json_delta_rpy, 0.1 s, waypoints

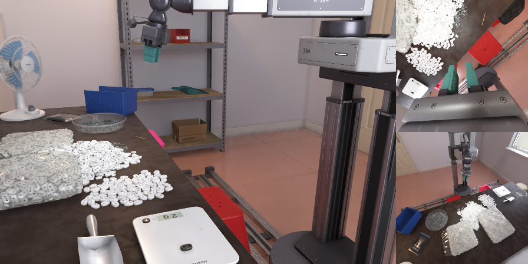R 639 -229 1057, 17 -14 -98, -63 -78 0, 19. Base. Camera 900 918 1150, -34 -90 -29, -94 35 0

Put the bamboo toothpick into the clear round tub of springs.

{"arm": {"position": {"x": 19.8, "y": -147.0, "z": 4.8}, "rotation": {"roll": -3.6, "pitch": -3.9, "yaw": -14.7}}}
